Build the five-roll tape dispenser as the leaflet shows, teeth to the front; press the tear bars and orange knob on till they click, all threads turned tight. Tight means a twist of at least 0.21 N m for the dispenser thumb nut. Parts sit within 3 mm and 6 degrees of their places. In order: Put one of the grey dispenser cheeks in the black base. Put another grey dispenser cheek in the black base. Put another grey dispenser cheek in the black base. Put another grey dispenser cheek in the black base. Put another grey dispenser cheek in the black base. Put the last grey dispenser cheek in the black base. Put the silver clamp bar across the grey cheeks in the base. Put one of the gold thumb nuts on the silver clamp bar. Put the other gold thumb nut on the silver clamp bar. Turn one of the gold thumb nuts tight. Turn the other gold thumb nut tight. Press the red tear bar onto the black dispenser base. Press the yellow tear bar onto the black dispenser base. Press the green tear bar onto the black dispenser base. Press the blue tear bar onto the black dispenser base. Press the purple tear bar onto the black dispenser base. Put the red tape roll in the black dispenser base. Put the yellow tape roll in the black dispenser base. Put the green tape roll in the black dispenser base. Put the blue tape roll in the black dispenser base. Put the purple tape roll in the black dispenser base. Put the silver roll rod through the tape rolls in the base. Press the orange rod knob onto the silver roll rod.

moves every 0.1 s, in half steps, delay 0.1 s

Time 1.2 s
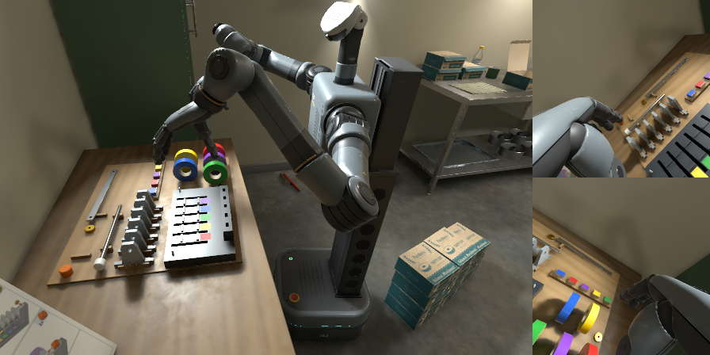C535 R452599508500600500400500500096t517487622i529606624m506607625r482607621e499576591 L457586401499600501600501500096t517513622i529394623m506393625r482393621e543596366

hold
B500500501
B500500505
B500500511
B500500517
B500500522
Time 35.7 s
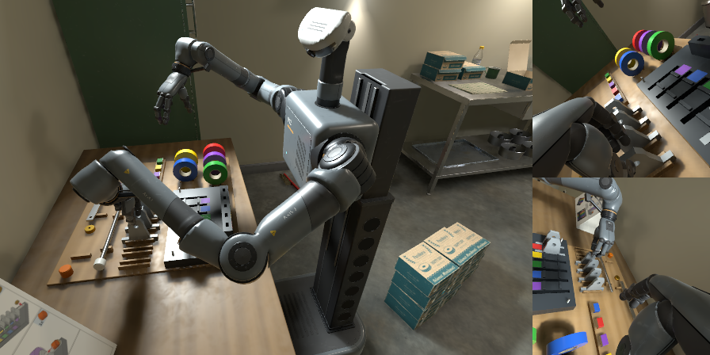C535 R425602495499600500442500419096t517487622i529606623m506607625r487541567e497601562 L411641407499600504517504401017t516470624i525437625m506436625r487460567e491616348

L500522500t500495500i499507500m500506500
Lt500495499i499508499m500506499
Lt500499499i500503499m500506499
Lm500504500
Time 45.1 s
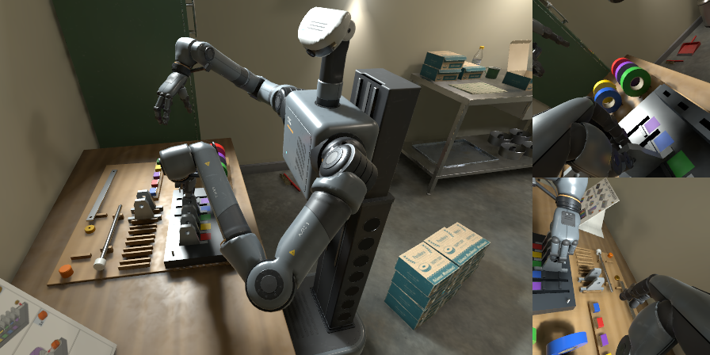C535 R425602495499600500442500419096t517487622i529606623m506607625r487541567e498601562 L445639429490599506515507401004t517463624i524442625m506442625r487458557e505626340

L498512499
hold
L500502500
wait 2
L500500500499500497500t501487496i499507498m500506497r500499499
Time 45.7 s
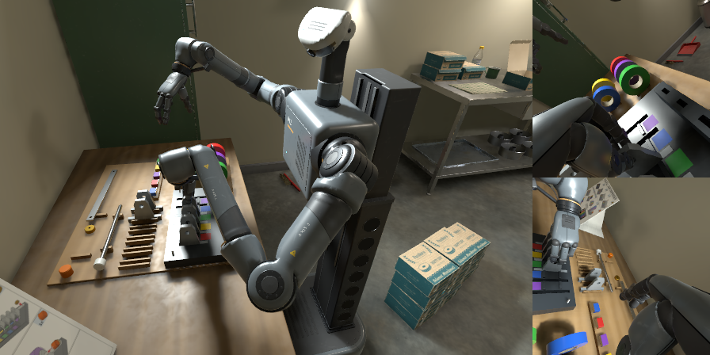C535 R425602495499600500442500419096t517487622i529606623m506607625r487541567e498601562 L444641429491599506515507401004t517463624i524442625m506442625r487458557e505627340

L500498500t500497499i500502499m500502499r500499500
L500496500500500500500t500501500i500499500m500499500r500501500
L500492500t500501500i500498500m500499500r500501501
L498482499t500501500i500498500m500498500
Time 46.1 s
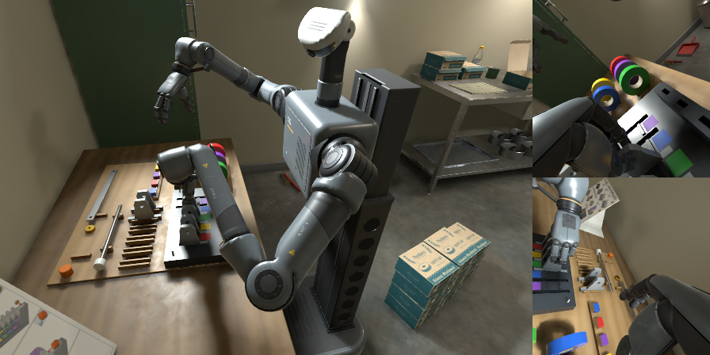C535 R425602495499600500442500419096t517487622i529606623m506607625r487541567e498601562 L444640429491599506515507401008t517465624i525441625m506441625r487458557e505627340

L489472500t500502500i500498500m500498500
L455474501501500498500t500507500i501494500m500494500r500500502
L417484500499500496500t500510500i501491500m500491500r500501505
L394494500498498493500r500501505
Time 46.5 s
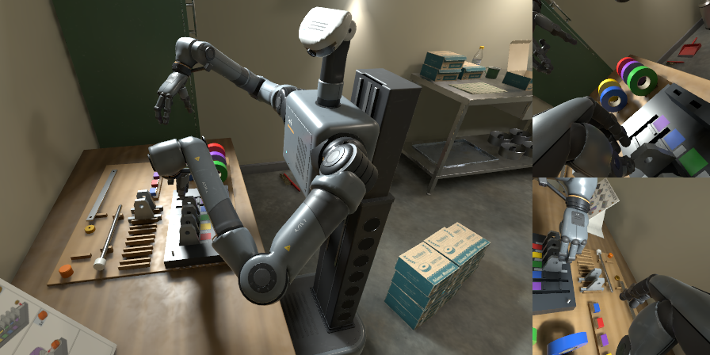C535 R425602495499600500442500419096t517487622i529606623m506607625r487541567e498601562 L438635429492600506515507401016t517470624i525437625m506437625r487458559e501624342

L387500502498498493500r500501505
L389502500498498495500r500501504
L402504501498500495500r500500503
L434512500r500500502
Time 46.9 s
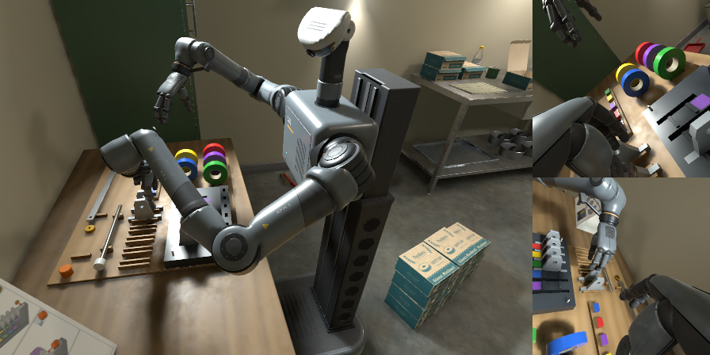C535 R425602495499600500442500419096t517487622i529606623m506607625r487541567e498601562 L414635429498600504516505401029t517476624i526431625m506431625r487460565e488616354

L467520499
L488514498499498502500r500500501
hold
hold
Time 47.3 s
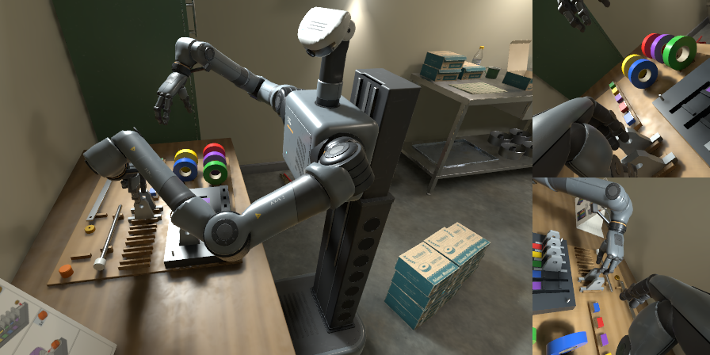C535 R425602495499600500442500419096t517487622i529606623m506607625r487541567e498601562 L407638429499600504516504401029t517476624i526431625m506431625r487460566e483613360

hold
L500514500t500495500i500505500m500504500
L500526500t500493500i499507500m500506500
L500530500i499507499m500506499
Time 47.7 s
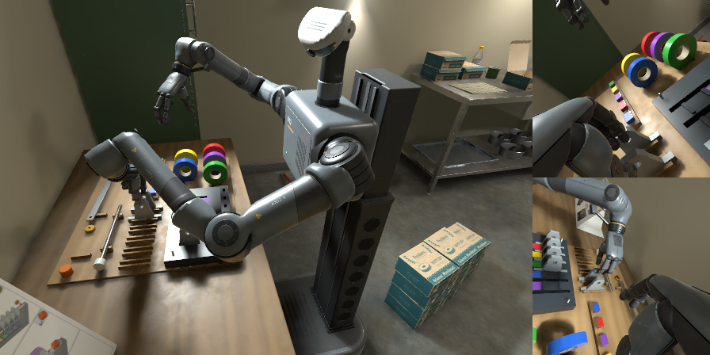C535 R425602495499600500442500419096t517487622i529606623m506607625r487541567e498601562 L407640429499600504516504401024t517474624i525433625m506433625r487460567e483614360

L500526500t500494499i499507499m500506499
L500518500t500494500i499506500m500506500
Lt500495500
Lt500496500i500505500m500505500
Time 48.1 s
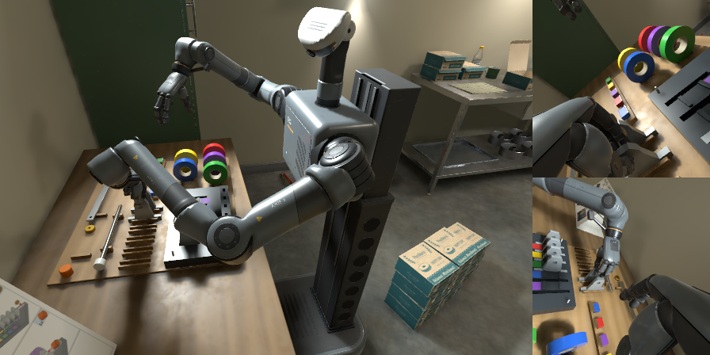C535 R425602495499600500442500419096t517487622i529606623m506607625r487541567e498601562 L407645429499600504516504401009t517466624i525441625m506440625r487460567e484616360

Lt500500499i500501500m500506500
Lt501492497i500504498m500503498r500500499
L500496500t502484495i499507497m500505497r500500497
L502480501t503477492i499510496m500507495
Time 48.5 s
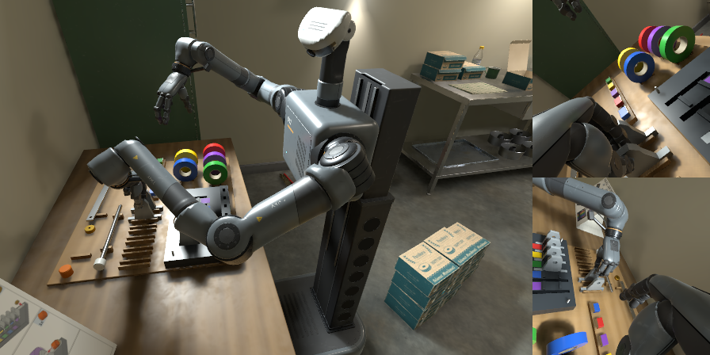C535 R425602495499600500442500419096t517487622i529606623m506607625r487541567e498601562 L407645429499600504516504401006t517466624i524443625m506443625r487460566e484616360

L508462501t502479493r500500497
L533448508499500502500m500508496r500500497
L564442517499500504500t502481493r500500497
L594458528500500506500t503481493r500500497
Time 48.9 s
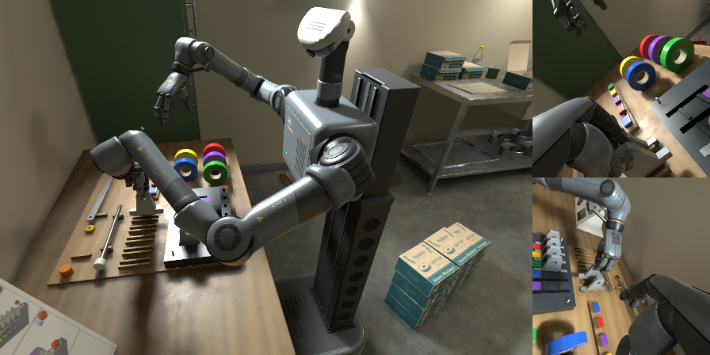C535 R425602495499600500442500419096t517487622i529606623m506607625r487541567e498601562 L412636431498600504516504401005t516464623i524443625m506443624r487460562e484615358

L612482532502500507500
L617494534502502507500r500499497
L608496531501502504500
L575508521501500503500
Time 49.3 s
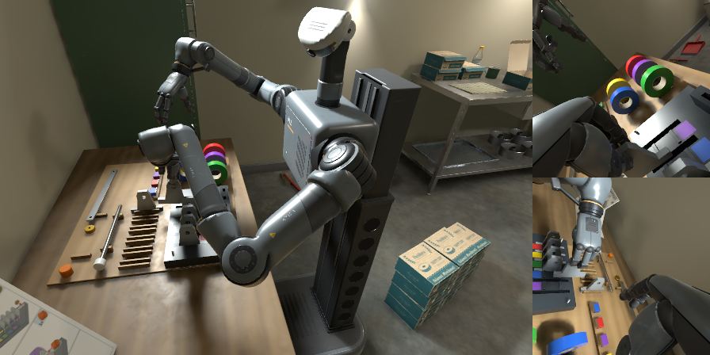C535 R425602495499600500442500419096t517487622i529606623m506607625r487541567e498601562 L435632437492600504516505401005t516464623i524443625m506443624r487459559e492620350

L540520512i499511496r500499498
L515516505500502500500
hold
hold
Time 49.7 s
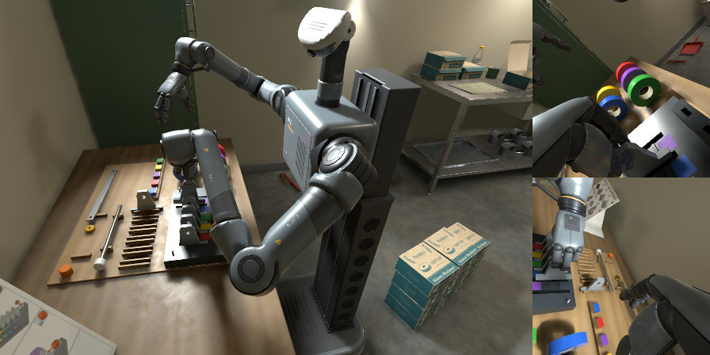C535 R425602495499600500442500419096t517487622i529606623m506607625r487541567e498601562 L443635440490599504515506401005t517464623i524443625m506443624r487458557e497624347

hold
hold
L500504500499500496500
L500510500499500491500
L500512500
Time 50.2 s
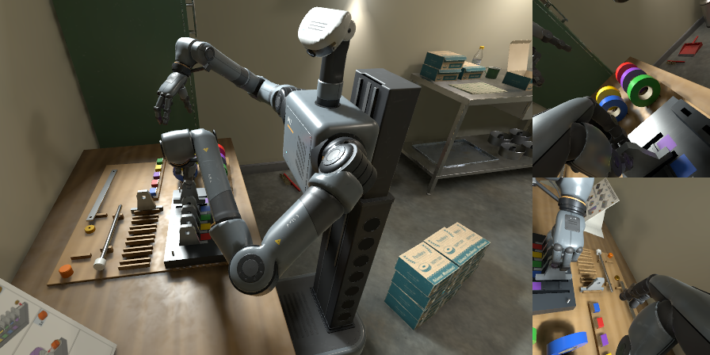C535 R425602495499600500442500419096t517487622i529606623m506607625r487541567e498601562 L444635440492600504515505401005t517464623i524443625m506443624r486458556e496624347

L500512500499500497500
L502510501
L504508501
L502508501501500498500
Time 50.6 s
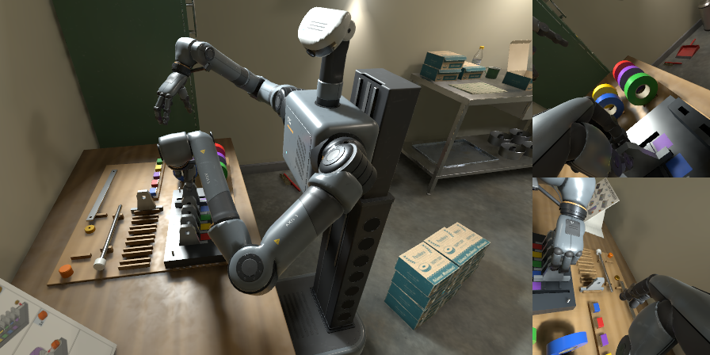C535 R425602495499600500442500419096t517487622i529606623m506607625r487541567e498601562 L444637440495600503515504401005t517464623i524443625m506443624r487458556e496625348

L498508499502500494500
L494508498503500492500
L494510498
L498510499499500497500
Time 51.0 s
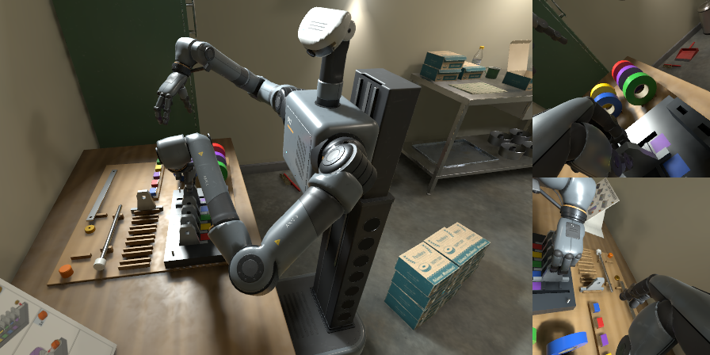C535 R425602495499600500442500419096t517487622i529606623m506607625r487541567e498601562 L443639440498600504515505401005t517464623i524443625m506443624r487458556e497625348

L500510500499500497500
L498510499501500498500
L498510499501500498500
L498506499
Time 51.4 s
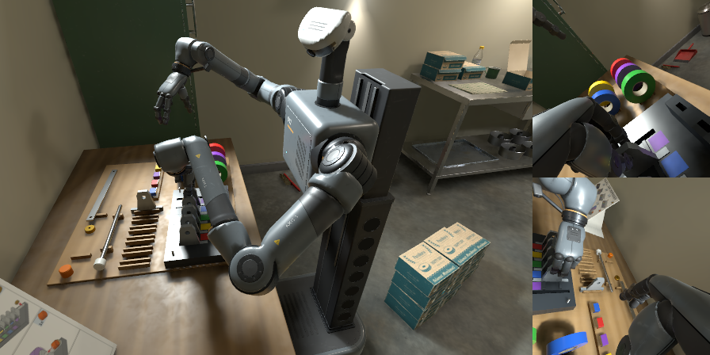C535 R425602495499600500442500419096t517487622i529606623m506607625r487541567e498601562 L443642440500600504515504401005t517464623i524443625m506443624r487458556e497626349

L500502500
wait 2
L500500500t502488496i499507498m500506498
L500498500t500497499i500502499m500501499
L500496500t500501500i500499500m500499500
